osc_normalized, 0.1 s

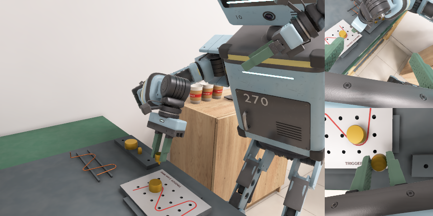R 523 -142 903, 34 1 -94, 3 -100 0, 25. L 369 42 1188, 23 -76 -61, -94 -34 7, 110. Camera 998 354 1278, -67 -68 -31, -71 70 0

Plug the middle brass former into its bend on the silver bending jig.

[0.035, 0.138, -0.001, 0.000, 0.000, 0.000, 1.00, 0.000, 0.000, 0.000, 0.000, 0.000, 0.000, -1.00]
